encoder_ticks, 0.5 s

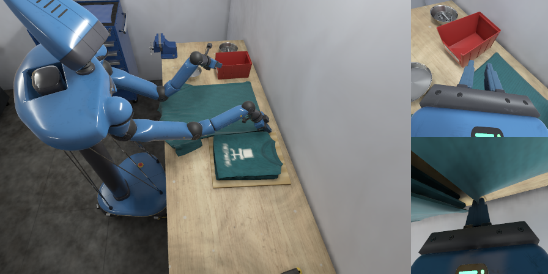R joints 5 57 51 -21 -71 30, 836 -359 918, 55 -39 -74, 58 82 0, 2. L joints -16 47 96 -26 -92 -156, 748 127 1079, 79 23 -58, 33 -94 7, 26. Torso joints 531. Base. Camera 102 -914 1991, 28 51 -81, 89 -45 3
2106,2691,2625,1809,1245,2393,2,1869,2587,3136,1757,997,269,26,531,0,0,2048

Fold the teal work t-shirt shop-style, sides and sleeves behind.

2108,2689,2629,1809,1244,2399,3,1869,2587,3136,1757,996,269,26,531,0,-2,2050
